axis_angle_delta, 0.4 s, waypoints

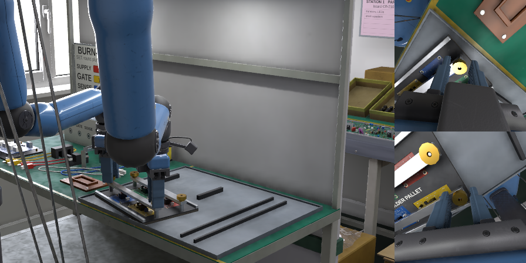R 394 50 59, 0 0 -100, -50 -87 0, 34. L 435 281 58, 0 0 -100, 87 50 0, 34. Base. Camera -534 -978 572, 70 67 -24, 69 -72 0

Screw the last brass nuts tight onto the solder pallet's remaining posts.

right position: 0.0 -0.1 0.1; rotation: 0.00 0.00 1.00 29.1; gripper: 2.0
left position: 0.0 -0.1 0.0; rotation: 0.00 0.00 1.00 29.0; gripper: 2.0
base: 0.0 0.0 0.0
